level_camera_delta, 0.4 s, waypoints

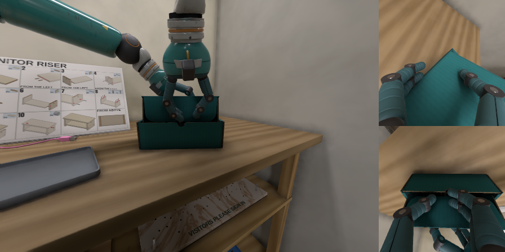R -3 39 308, 2 91 42, -100 6 -8, 23, tips 0 -20 146, 12 19 147, -12 21 147. L -7 38 436, 68 70 22, 62 -38 -69, 69, tips 0 44 145, 12 -40 147, -12 -44 147. Base. Head -3 13. Camera 135, 0 23 97, 100 0 0

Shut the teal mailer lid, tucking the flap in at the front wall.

R500507499484500499498t500500500i500500500m500497499 L500505497507502504497t500498500i500500500m500503500 B500500500
